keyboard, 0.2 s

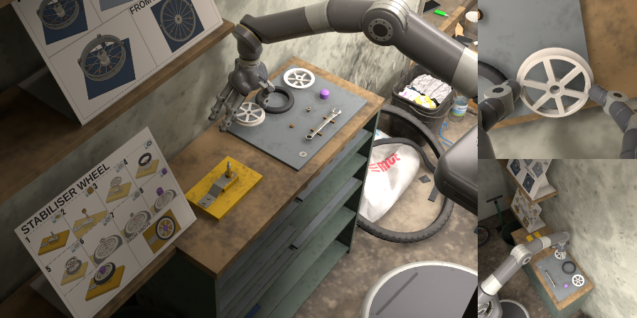R 27 1347 1477, -2 100 -1, -83 -2 -55, 83, tips 0 -57 176, 30 107 170, 0 50 178, -30 107 170. Camera 1424, 0 73 69, 100 0 0

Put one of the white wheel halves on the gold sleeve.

> a3 r37 s16 q3 x15 index 0 -6 3 ring 0 -5 3
